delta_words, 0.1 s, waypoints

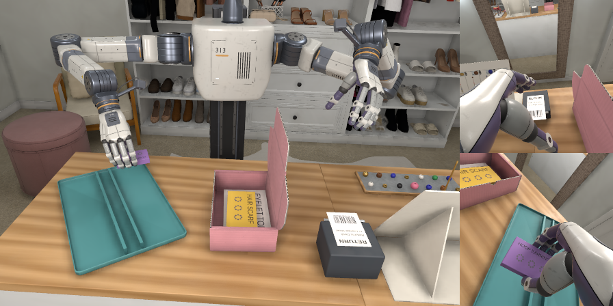R -272 503 813, 14 99 6, 36 0 -93, 50, tips 15 14 124, 21 79 125, 5 79 125, -13 79 122, -28 76 109. L 273 317 730, -48 86 -18, -22 9 97, 96, tips 15 12 123, 21 -106 124, 4 -106 125, -13 -107 122, -28 -104 102. Base. Camera 629, 1 51 86, 100 -2 0

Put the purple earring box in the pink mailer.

R right 79 up 4 near 23 cw 3 close 14t500514498i500492499m500497500r500498500l500499500 L left 20 up 4 near 15 tipnear 5 ccw 3 tipleft 14 B500499500
